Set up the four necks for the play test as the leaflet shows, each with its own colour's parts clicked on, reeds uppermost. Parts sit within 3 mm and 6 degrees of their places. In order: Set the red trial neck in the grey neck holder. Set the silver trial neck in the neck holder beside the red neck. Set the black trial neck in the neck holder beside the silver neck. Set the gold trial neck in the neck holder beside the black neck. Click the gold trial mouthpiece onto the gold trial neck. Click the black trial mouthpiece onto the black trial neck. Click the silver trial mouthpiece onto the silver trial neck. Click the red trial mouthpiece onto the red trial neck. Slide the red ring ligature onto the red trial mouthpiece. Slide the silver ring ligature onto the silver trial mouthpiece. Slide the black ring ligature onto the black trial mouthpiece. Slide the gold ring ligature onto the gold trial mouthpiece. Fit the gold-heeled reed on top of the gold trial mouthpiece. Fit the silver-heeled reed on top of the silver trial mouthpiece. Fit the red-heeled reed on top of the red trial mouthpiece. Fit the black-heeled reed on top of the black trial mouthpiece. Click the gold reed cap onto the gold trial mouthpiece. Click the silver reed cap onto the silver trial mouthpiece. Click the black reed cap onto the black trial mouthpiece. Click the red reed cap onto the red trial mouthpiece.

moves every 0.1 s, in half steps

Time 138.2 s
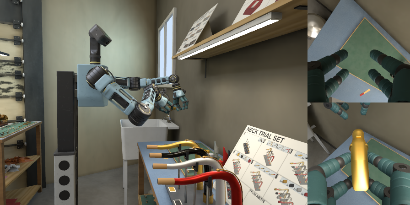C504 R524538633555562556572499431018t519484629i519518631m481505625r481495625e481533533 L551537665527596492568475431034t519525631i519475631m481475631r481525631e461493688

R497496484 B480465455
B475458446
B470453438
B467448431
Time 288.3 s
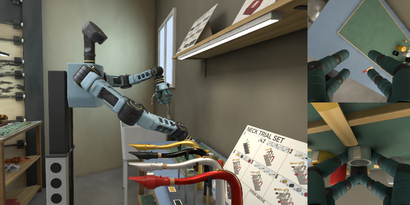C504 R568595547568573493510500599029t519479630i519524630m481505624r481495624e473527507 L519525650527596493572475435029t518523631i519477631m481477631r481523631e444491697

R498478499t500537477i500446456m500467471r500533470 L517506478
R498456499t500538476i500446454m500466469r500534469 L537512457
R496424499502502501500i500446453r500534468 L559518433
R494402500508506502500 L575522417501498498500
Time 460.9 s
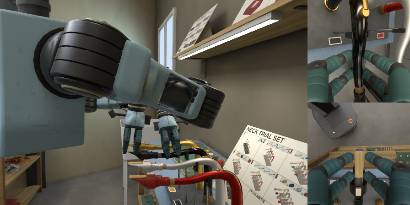C504 R479552445486599498486500599018t519484631i519519631m481516631r481484631e525508381 L517556450516587454504453412013t519514631i519485631m481485631r481513631e431512482

R399496486i500502500m500502500
R400496485t500498500m500501500
R431496480m500501500r500499500
R466498474 L499500497
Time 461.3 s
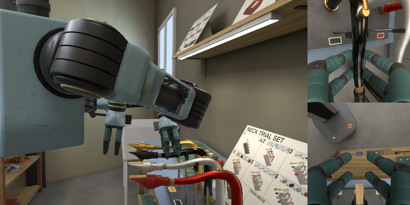C504 R463551443487599499489500599023t519481631i519521632m481519631r481481631e519509386 L517556450516587454504452412013t519514631i519485631m481485631r481513631e431512482

R499498470t500499500
R517500472r500499500
R529500482
R532500491e520494483
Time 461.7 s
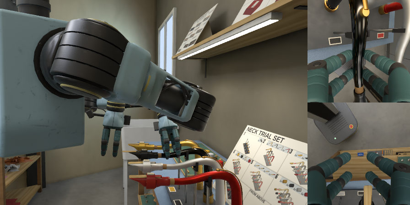C504 R465551439487599499489499599024t519480631i519520631m481519631r481480631e522510383 L517556450516587454504453412013t519514631i519485631m481485631r481513631e431512482

R534500500
R535500503
R531500502
R527500500 L497500497
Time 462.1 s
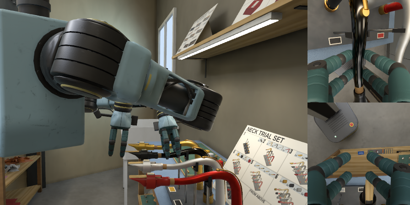C504 R470551439486599499489499599024t519480631i519520631m481519631r481480631e524509381 L517556450516587454504452412013t519514631i519485631m481485631r481513631e431512482

R521500500
R515500500 L494500498
hold
R504500499
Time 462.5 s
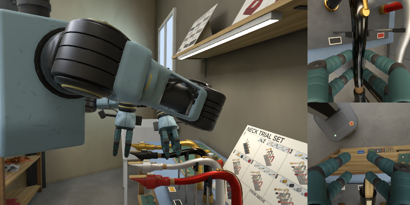C504 R473551440486599499488499599024t519480631i519520631m481519631r481480631e525509380 L516557450517587454504453412013t519514631i519485631m481485631r481513631e431512482

R503500499m500501500
Rm500501501
hold
Rm500502501
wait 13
Rm500502500
hold
hold
hold
hold
R490500497m500502501 L499498497t500490496i500515494m500514494r500486494
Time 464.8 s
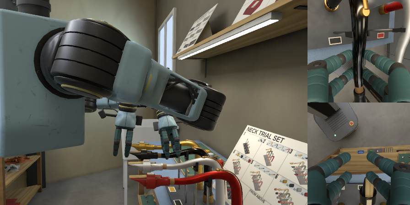C504 R473551440486599499488499599024t519480631i519520631m481520631r481480631e525509379 L516557450517587454504453412013t519514631i519485631m481485631r481513631e431512482

R480500496 L501498498t500501500i500501500m500499500r500499500
R480500496 Lt500502500i500498500m500498500r500502500
R484498497m500499500 L500494500t500504500i500496500m500496500r500504500
R478488495 L496474507t500508500i500492500m500492500r500509500
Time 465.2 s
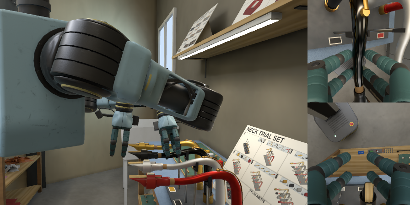C504 R470551440486599499489500599024t519480631i519520631m481522632r481480631e524509381 L516556450516587454504452412019t519517631i519482631m481482631r481516631e431512482

R475474494501500496500t500494500i500506499m500505499r500494500 L492448518t500508500i500492500r500510500
R495452496507498490500t500489500i500510499m500509499r500489500 L483418526t500505500i500496500m500496500r500507500
R530434499514494483500i500509500m500509500r500490500 L471402531r500503500
R579432502519492475500t500494500i500506500 L443414540i500501500
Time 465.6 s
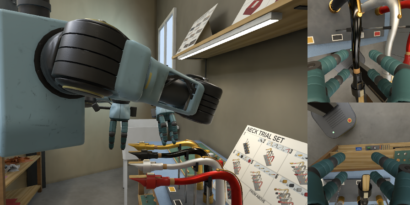C504 R472543440493600504487495599042t519470631i519529631m481529631r481471631e524506382 L513543455517587454504453412031t519523631i519476631m481477631r481524631e429507485

R616442506521490469500 L416440553500500500500
R640456509517490466500 L390466568
R647468512515490467500 L376482578
R651476513511490466500 L366490583
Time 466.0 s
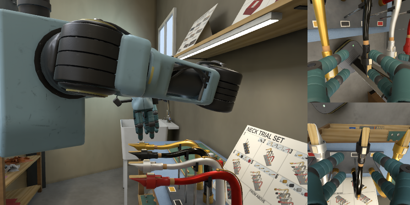C504 R496536442511598514479488597045t519469631i519530631m481530631r481469631e532498375 L495536467518587454504453412030t519523631i519477631m481477631r481524631e413504491

R653484514509490467500e536468448 L366492583
R656490512507490466500e530472451 L372492578
R658496511506490468500e525478455 L386494568
R658500511504490468500e522482457 L423496544
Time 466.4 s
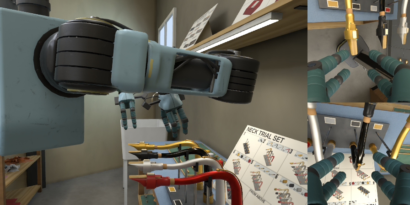C504 R519534445526595519472489595045t519469631i519530631m481530631r481469631e538493366 L476535479518587454504453412030t519523631i519477631m481477631r481524631e392501493

R660502512503492470500
R660506514501492471500
R660510514500492473500
R658514513500494473500
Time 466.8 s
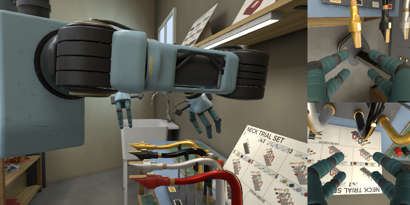C504 R550535448542588521465494593045t519469631i519530631m481530631r481469631e541492361 L471535482517587454504452412030t519523631i519477631m481477631r481524631e388500492

R653516514500494473500
R639516511499494477500
R619514509499496479500
R578510504
